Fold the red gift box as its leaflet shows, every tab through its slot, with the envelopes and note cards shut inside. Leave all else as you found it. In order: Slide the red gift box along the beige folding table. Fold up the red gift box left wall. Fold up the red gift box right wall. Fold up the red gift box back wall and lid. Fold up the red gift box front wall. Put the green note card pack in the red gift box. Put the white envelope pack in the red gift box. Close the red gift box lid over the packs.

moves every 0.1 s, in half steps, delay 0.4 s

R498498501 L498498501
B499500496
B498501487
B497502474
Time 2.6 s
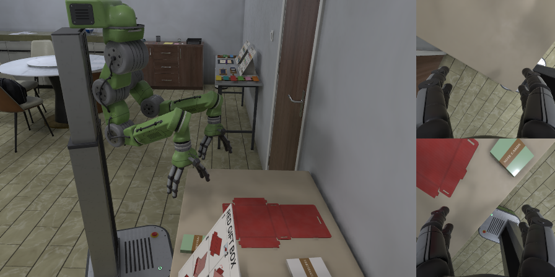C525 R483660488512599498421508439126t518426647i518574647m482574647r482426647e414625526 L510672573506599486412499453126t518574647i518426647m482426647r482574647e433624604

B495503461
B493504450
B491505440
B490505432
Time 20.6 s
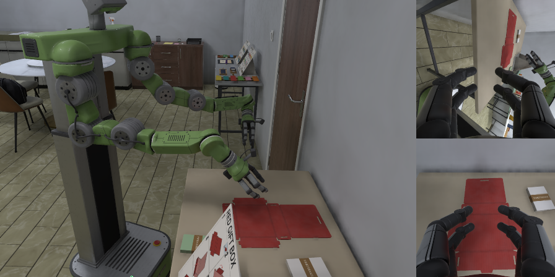C525 R547659481571571500501500400044t518470647i518530647m482530646r482470647e428615501 L553670603498556417498417444032t518524647i518476646m482476646r482524646e483623628

hold
hold
hold
R496542501 L495500497
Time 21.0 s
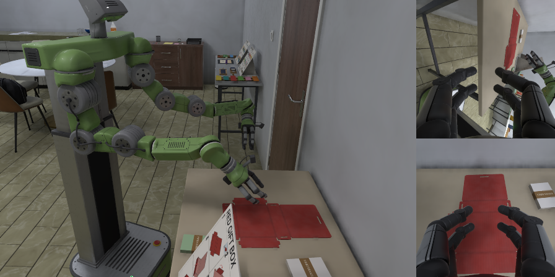C525 R547664481571571500501500400044t518470647i518530647m482530646r482470647e428622501 L553675603498556417498417444032t518524647i518476646m482476646r482524646e483631628

R492584502 L495502497
R488604501502498500500 L495502497
R488596501 L497500497
R492574500 L495502497
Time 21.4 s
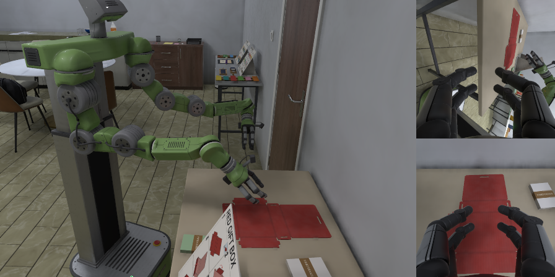C525 R547664481571570500501500400044t518470647i518530647m482530646r482470647e428622501 L553675603498556417498417444032t518524647i518476646m482476646r482524646e483631628

R494548499 L495502497
R496530501 L495502497500498500500
R497524505 L495500497
R496524528 L497502497
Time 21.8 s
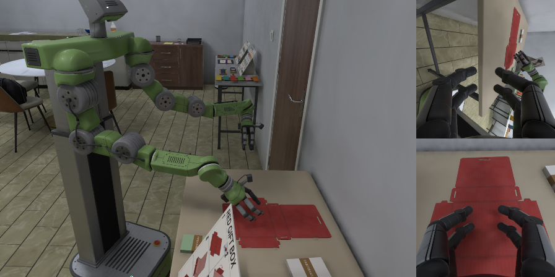C525 R545686481571571501502501400044t518470647i518530647m482530646r482470647e427629501 L553676602498556417498417444032t518524647i518476646m482476646r482524646e482631628

R497524550m500499501 L499504494
R497524564 L499506496
R496524569m500493500r500496501 L498504499
R496524571m500491500 L497502497
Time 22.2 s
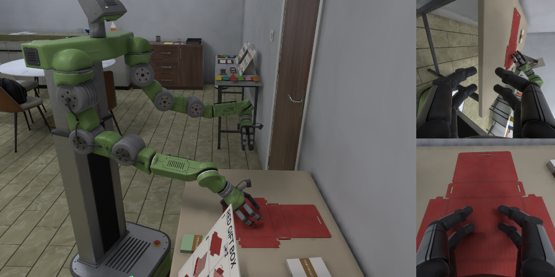C525 R545689482572570501501500400044t518470647i518530647m482532646r482472646e427632501 L552676602498556417499417444032t518524647i518476646m482476646r482524646e481632627

R494524569m500489500r500495502 L497502497
R494524569m500488500r500494502 L497504497
R496524569m500487499r500493502 L497504497500498500500
R496524569m500486499 L499504496
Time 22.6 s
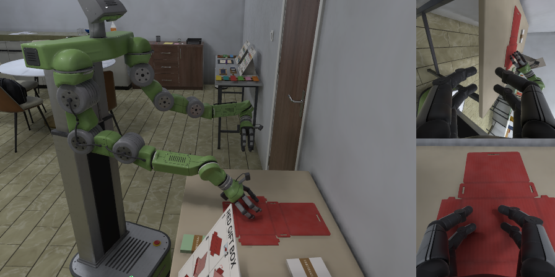C525 R546689496572569500501499400044t518470647i518530647m482537647r482473645e426632507 L552677602498556417499417444032t518524647i518476646m482476646r482524646e481633627

R494524569m500486499r500493502 L499502496
R494524569m500487499 L499502496
R493524567 L497502497
R495526567m500490498 L498502499
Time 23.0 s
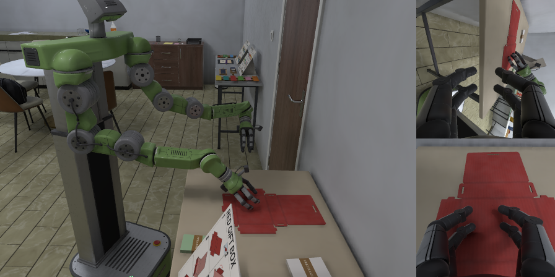C525 R547689508572569500501499400044t518470647i518530647m482535647r482472646e426632511 L551678601499556417499417444032t518524647i518476646m482476646r482524646e481634627

R495526567r500494501 L498504499
R493524567 L497504497
R493524565m500495499r500492502 L497504497
R495524565r500491502e508516525 L499502496500498500500e500500500
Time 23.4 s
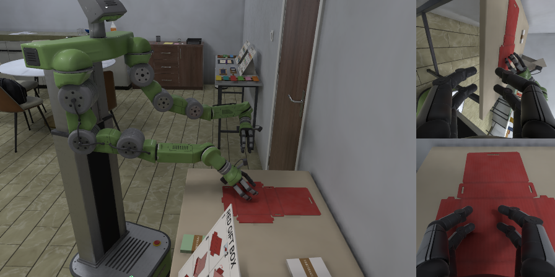C525 R547689523572569501501500400044t518470647i518530647m482529647r482471647e427631517 L551679601499556417499417444032t518524647i518476646m482476646r482524646e480634626

R495524565m500497500r500490502e510514526 L499502496e498502499
R495524567m500498500e513506528 L497502497e498504499
R495524567m500499501r500489503e513500528 L498504499e498504499
R495524565m500500501e515502529 L498504499e500500500
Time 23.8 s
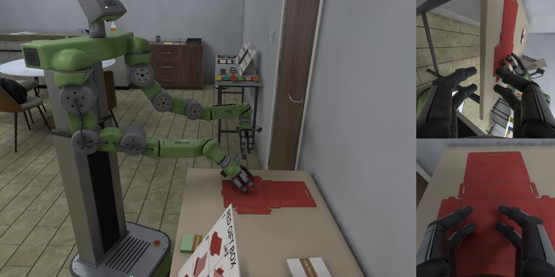C525 R547689535572570501501500400044t518470647i518530647m482525646r482472646e428631520 L551680600499556417500417444032t518524647i518476646m482476646r482524646e480635626

R493524565m500501501r500488503 L498504499
R493524565m500501501 L497504497
R493524559m500502501r500486502 L497504497
R495524538m500502501r500485502 L500504498
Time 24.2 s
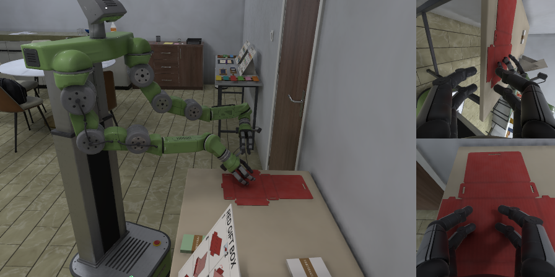C525 R548689549572570501501500400044t518470647i518530647m482526646r482473646e430632526 L551681600500556417500417444032t518524647i518476646m482476646r482524646e479635626

R493520516 L500504498500498500500
R492502502r500486502 L497502497
R493480496 L497502497
R493464477496500501500 L497502497
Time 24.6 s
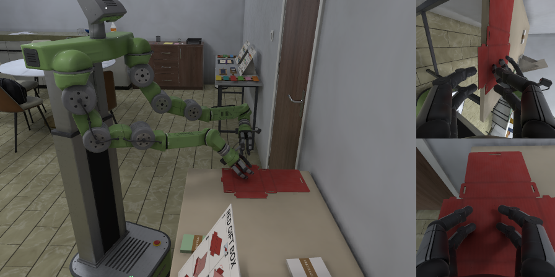C525 R548689562572570501501500400044t518470647i518530647m482529646r482472646e433631532 L550682599500556417500417444032t518524647i518476646m482476646r482524646e479636626

R491456453494500501500m500501500r500504499 L495500497
R485472428490502502500r500510498 L493500496
R483484411486502501500r500510498 L493500496
R484494405486502501500r500506499 L495502497
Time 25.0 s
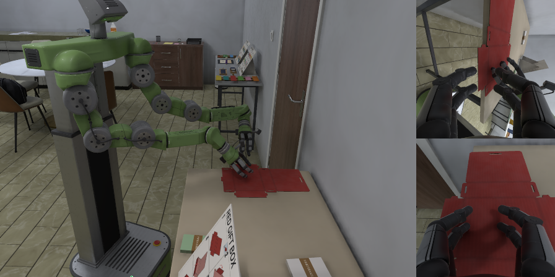C525 R548687562571571501502500400044t518470647i518530647m482529647r482459648e433630533 L551683599500556417501417444032t518524647i518476646m482476646r482524646e478637625

R484494405486502501500r500503500 L498502499
R484494405484504502500 L498502499
R484492405484504502500 L495502497
R483492403486502501500 L495502497500498500500
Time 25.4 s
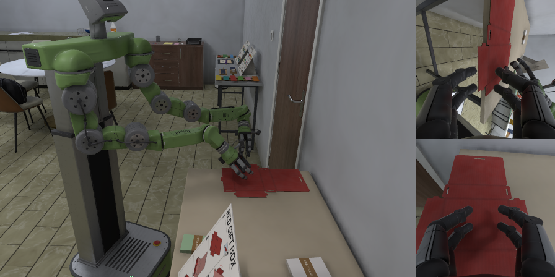C525 R545681546570571495501492400044t518470647i518530647m482530647r482468647e428630527 L550683598500556417500417444032t518524647i518476646m482476646r482524646e477637625

R483494411486502501500 L495502497
R489496445
R495498481
hold
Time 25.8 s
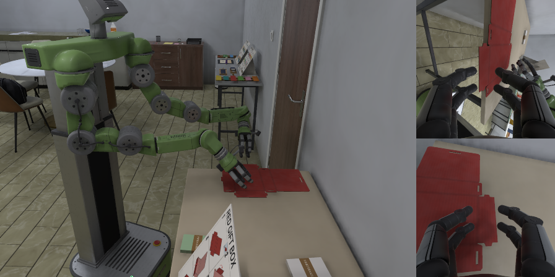C525 R542680525569571486500481402044t518470647i518530647m482530647r482470647e423631521 L550684598500556417501417444032t518524647i518476646m482476646r482524646e477638625

R498500500
R498504499 L497504495
R492526492500502500500 L497532472
R488546484500504500500 L496558450500502500500
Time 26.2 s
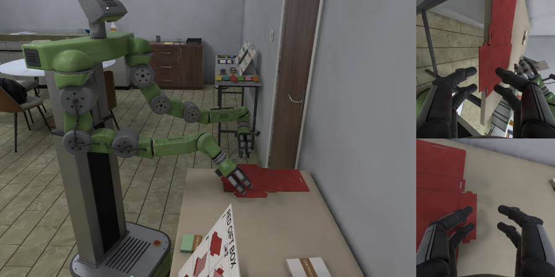C525 R540680515568571482499476403044t518470647i518530646m482530647r482470647e421632517 L549685598501556417501417444032t518524647i518476646m482476646r482524646e477638625

R490544486 L497548445
R496528493 L499524453501502498500
R498520499 L496508458
R496526499 L497500462
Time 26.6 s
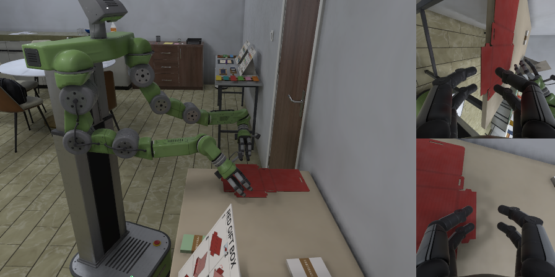C525 R540684514568571481498476403044t518470647i518530647m482530647r482470647e420633517 L549690594501556417501417445032t518524647i518476646m482476646r482524646e477639624

L498498476
R494524493r500495502 L500500490
Rr500494503
Rr500493503
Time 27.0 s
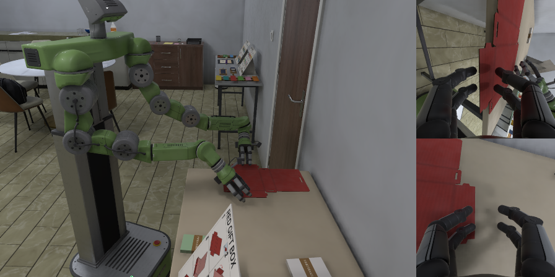C525 R540688514569570481497477403044t518470647i518530646m482530647r482473645e420635517 L549695584500556417500417444032t518524647i518476646m482476646r482524646e476642619

hold
Rr500492504
Rr500491504
Rr500490504 L501500498
hold
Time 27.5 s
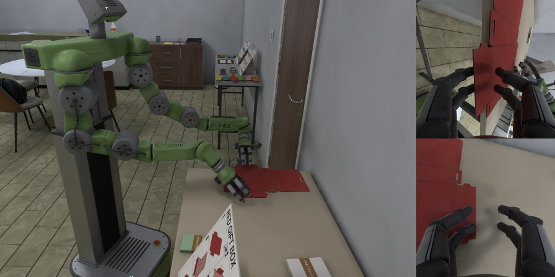C525 R540688514569570482497478403044t518470647i518530646m482530647r482474645e420635517 L549695582500556417500417444032t518524647i518476646m482476646r482524646e476643617

Rr500489504
Rr500488504
hold
Rr500487504 L500498498t500495500i500505500m500505500r500495500
L500496500
Rr500486504 L500494502t500495500i500505500m500505500r500495500
L502494501498498500500t500495500i500505500m500505500r500495500
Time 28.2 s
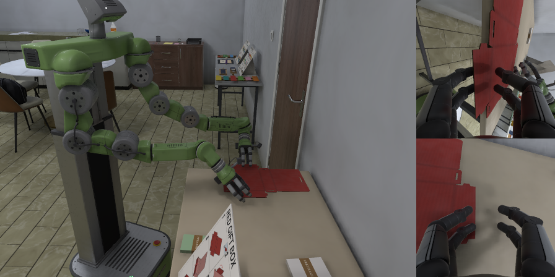C525 R540688513569570482497478403044t518470647i518530647m482530647r482473646e420635517 L549695582500556417500417444032t518524647i518476646m482476646r482524646e476642617

Rr500485504 L502494500t500495500i500505500m500505500r500495500
Rr500484504 L500494500t500495500i500505500m500505500r500495500
L500492502t500495500i500505500m500505500r500495500
Rr500483504 L502492501t500495500i500505500m500505500r500495500
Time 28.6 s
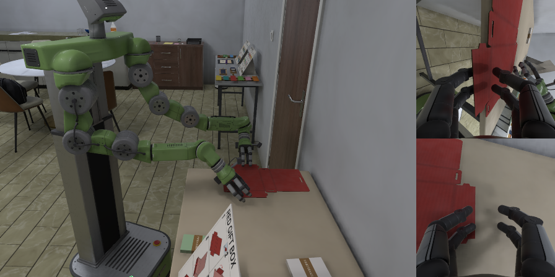C525 R539688513569570482497478403044t518470647i518530647m482530647r482473646e420635517 L549694582500556417500417444021t518518646i518481646m482481646r482519646e476642617

Rr500483503 L502494501t500495500i500505500m500505500r500495500
Rr500482503 L502494501t500495500i500505500m500505500r500495500
L502494500498500500500t500495500i500505500m500505500r500495500
Rr500481503 L500494500t500500499i500501500m500501500r500495500
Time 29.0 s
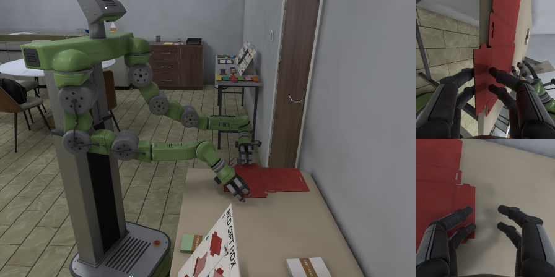C525 R539688513569570482497478403044t518470647i518530647m482530647r482472646e420635517 L550693583501555417500417445009t518512647i518487647m482487647r482513647e476642618

L501476498504500499500t500494497i500509496m500509496r500493497e493504496
L502442489512500499500t500485492i500523488m500523488r500480489e487502487
Rr500480503 L502416481516500500500t500477487i500533478m500533478r500469478e490494482
L500410473519500502500t500477486i500534477m500534477r500467477
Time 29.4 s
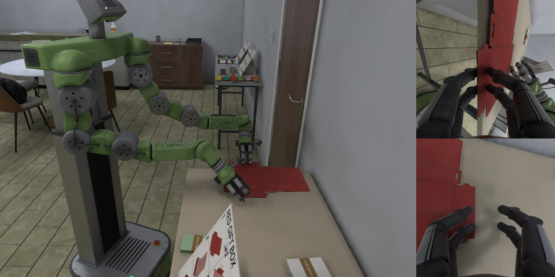C525 R539688513569570482497478403044t518470647i518530646m482530647r482472647e420635517 L550691583500554416500416446001t518508647i518490648m482490648r482508647e476642618

Rr500479502 L501414469521500501500i500533478
L501416463519502502500m500532478
L502418454519502502500
L500422449519502502500
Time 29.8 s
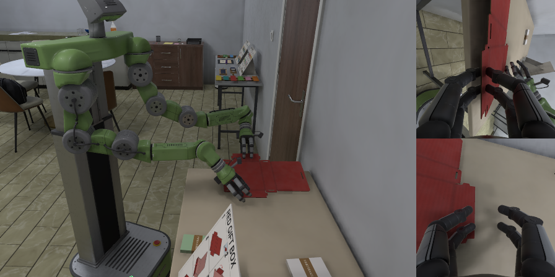C525 R539688513569570482497478403044t518470647i518530646m482530647r482472647e421634517 L550678581501562421500421438000t518505645i518493646m482493646r482506646e474642616

Rr500478503 L501426442519500502500
L501430436519500502500
L502434432519502502500
Rr500478502 L501440428521502501500
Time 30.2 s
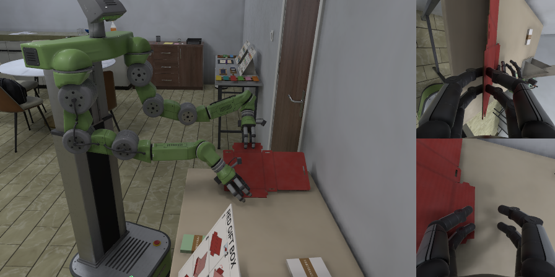C525 R540688513569570482497477403044t518470647i518530646m482530647r482471646e421634517 L550661572501573431500431427000t518505645i518494646m482494645r482505645e475636610

Rr500478502 L501454442516500500500
Rr500477502 L499476471
R494530501 L500504516494500499500
L503536563484500500500
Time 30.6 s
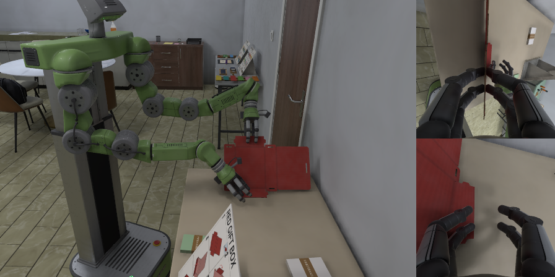C525 R540687513569570482497478403044t518470647i518530647m482530647r482471646e421634517 L550647559500582443500443418000t518505645i518494645m482494645r482505646e478626602

L502562588476500502500
L501574592474500502500
R496516499 L500578578476500502500
R497494495 L500574560480500501500
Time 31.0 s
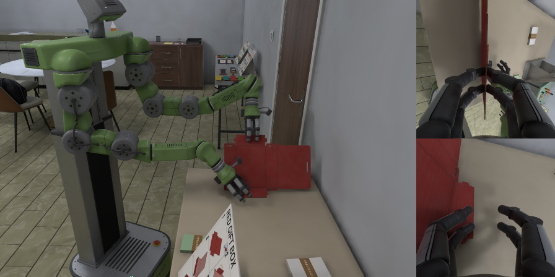C525 R540687513569570482497478402044t518470647i518530646m482530647r482470646e421634517 L550645556501583445500445417000t518505645i518494645m482494645r482506646e479622598

R499474496 L501572547484502500500
R504456507r500487501 L500570543486502501500
R506454523r500503500 L500568543486502501500i500531479m500531480
R505468540r500516499 L500564545485504499500
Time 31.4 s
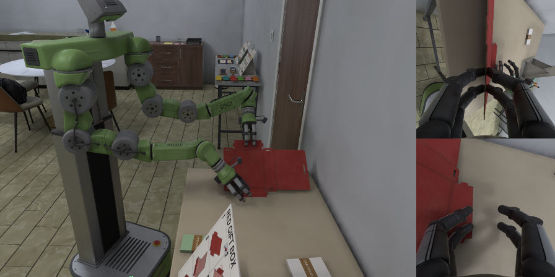C525 R540687513568571482498477403044t518470647i518530646m482530647r482465648e421634517 L550661573501572431500431428000t518506645i518494645m482494645r482506646e475632609

R506484552500502500500r500518498 L502558543487504499500
R505492556500504500500r500513498 L502552533492502500500
R506494558 L501542520494502499500
R506494558500502500500 L498532511494500499500
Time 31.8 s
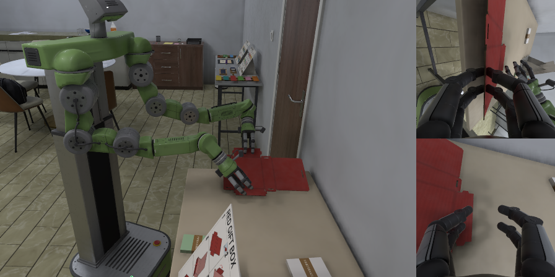C525 R541679516568571481497476403044t518470647i518530646m482530647r482453649e421631517 L551676583498563423499423437000t518505645i518494645m482494645r482506646e475637615

R506494558500502500500 L497526505
R506494558500502500500 L497526503496500501500
R504496544 L499518502
R501498520 L498508500
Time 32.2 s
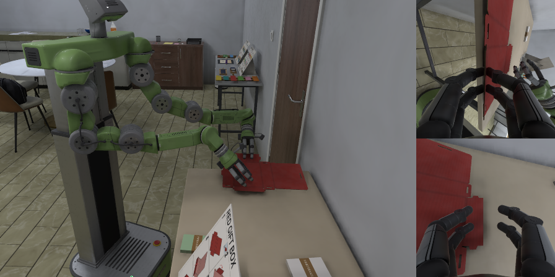C525 R542678528567571479496476403044t518470647i518530646m482530647r482469647e424630522 L552686589497557418498418443000t518505645i518494645m482494645r482506646e480636620

hold
hold
hold
hold
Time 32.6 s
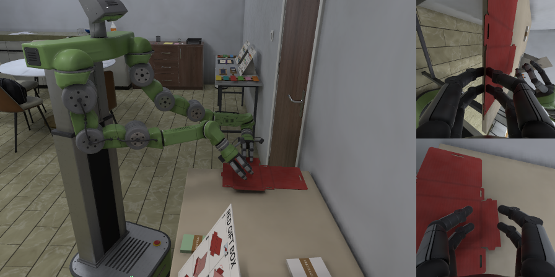C525 R544677539567571478494476403044t518470647i518530646m482530647r482469647e428628528 L552691590496554416498416446000t518505645i518494645m482494645r482506646e482635622

hold
L496498501
Le507470503
Le507470503
hold
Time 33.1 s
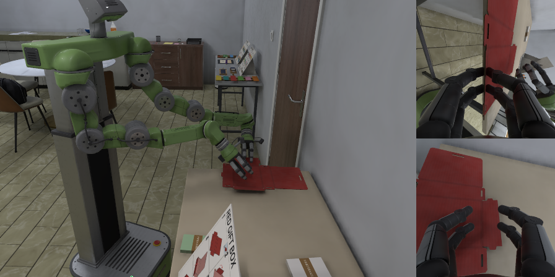C525 R544677539567571478494476403044t518470647i518530646m482530647r482469647e428628528 L552691589496554416498416446000t518505645i518494645m482494645r482506646e482636622

hold
R497532515500502500500 L497494503t500488494i500517491m500517492r500482490
R497560531500504500500 L497488505502500500500t500501500i500501500m500501500r500499500
R496554526 L499488506504500499500i500499500m500499500r500501500
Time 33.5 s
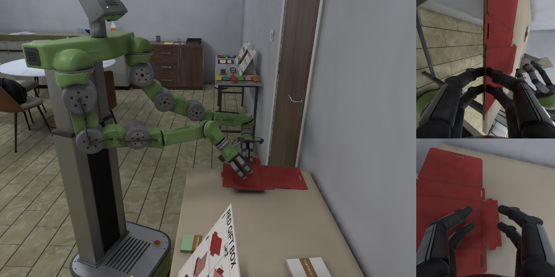C525 R544677539567571478494476403044t518470647i518530646m482530647r482469647e428628528 L552691590496554416498416446000t518505645i518494645m482494645r482506646e482635622

R496532511 L499488504504502499500t500501500i500499500r500501500
R496522501 L497488505504502499500t500501499i500499499m500499499r500501499
R495524497 L499484502504500499500t500502499i500499499m500499499r500502499
R495522495 L499476488510500500500t500507500i500494499m500494499r500507500
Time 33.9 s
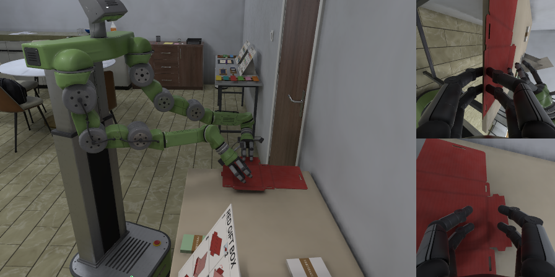C525 R544685543566571477493476403044t518470647i518530646m482530647r482469647e430630530 L552690590497555417498417445000t518507646i518493646m482492646r482507646e482635622

R494518493r500496502 L501468471516500500500t500507501i500494500m500494500r500507501
L501468459518500500500i500494500m500494500r500506501
Rr500494503 L501476452518502498500t500502501
Rr500492503 L500490449518502498500
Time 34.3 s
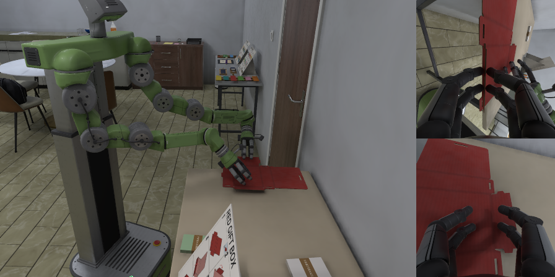C525 R544688545567570478492477403044t518470647i518530646m482530647r482474645e431631531 L552687591496559420497419441007t518511645i518488646m482487646r482510645e481634621

Rr500492503 L502502448518500500500m500501500
Rr500491503 L503514452518500500500i500501500m500502500
Rr500490503 L502522458518500500500i500502500m500503500
L500530465518500500500i500502500m500503500
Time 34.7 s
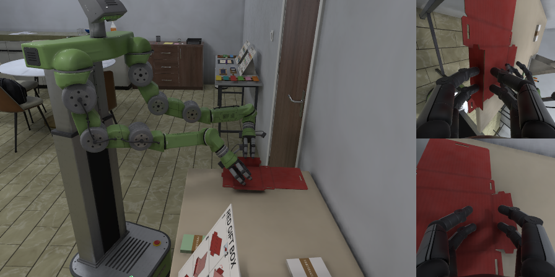C525 R544688544567571478492477403044t518470647i518530647m482530647r482474645e431631531 L552682583497569428496428431019t518516646i518481646m482480647r482515646e479635616

Rr500489503 L500532475516500498500i500502500m500503500
Rr500488503 L501528485
R493514496 L501520494i500500501
R492496494r500487503 L497518497
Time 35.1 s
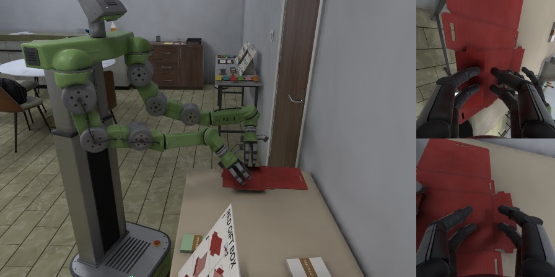C525 R544688544567571478492477403044t518470647i518530646m482530647r482473646e431631531 L553686574496578438496438422017t518516647i518482646m482482646r482516646e478636609

R491476490499500502500 Li500495503m500495503
R492458483504504499500r500489502 Li500493503m500493503
R493452479511508495500r500503499 L495512495500500502500i500491504m500490504
R492470473518514496500r500508498 Li500489504m500488504
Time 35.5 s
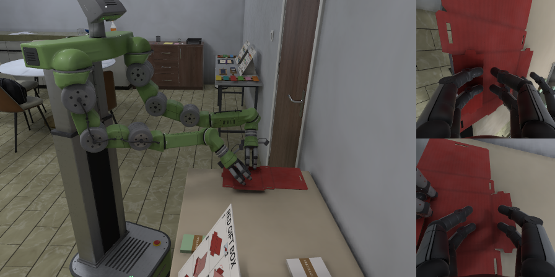C525 R544688544567571478492477403044t518470647i518530646m482530647r482472647e431631531 L554690572497582443495443418011t518516647i518489644m482489644r482516646e478636606

R493488469521518495500r500508498 Li500488505m500487505
R494498466525520494500r500505499 Li500487505m500486505
R494500466527520494500 Li500486505m500485505
R495500468527520492500 Li500486505m500484505
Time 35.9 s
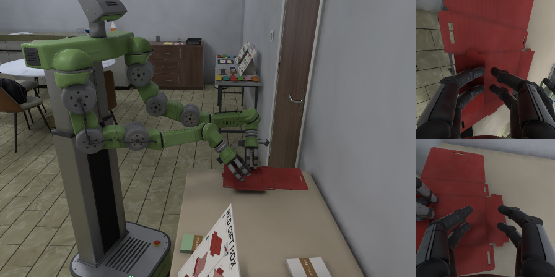C525 R542680540567571479488482402044t518470647i518530646m482530647r482463648e428630528 L554690572498582443496443418009t518516647i518490644m482490644r482516646e478637606

R495500468525520492500 Li500485505m500484505
R494502466525520494500 Li500484505m500483505
R495506470525518494500 Li500483504m500482505
R496520476518514496500 Li500483504m500481505
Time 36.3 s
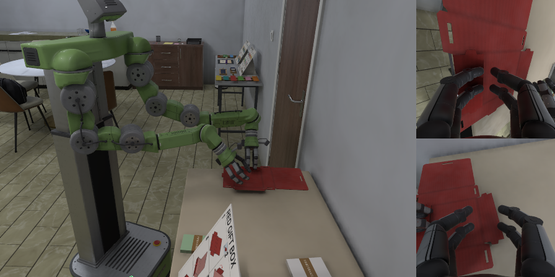C525 R541679534568572483473502404044t518470647i518530647m482530647r482470647e425631524 L554690571498582443496443418011t518516647i518489645m482489645r482516646e478636606

R497530486512508497500 Li500482504m500481505
R499538494506504499500 Lm500480505
R500538500 Li500482504m500480505
R500522502 Li500481505m500479505
